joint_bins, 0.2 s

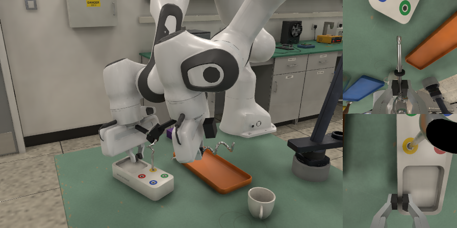R joints 13 24 11 136 25 25 -122, 494 -141 49, -14 22 -97, 83 55 0, 8. L joints 19 7 24 141 9 43 5, 364 40 139, -25 1 -97, -51 -85 12, 5. Camera 580 640 477, -22 -91 -35, -97 24 -1

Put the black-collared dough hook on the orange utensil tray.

128 128 128 128 128 128 128 1 134 130 133 136 120 103 118 2
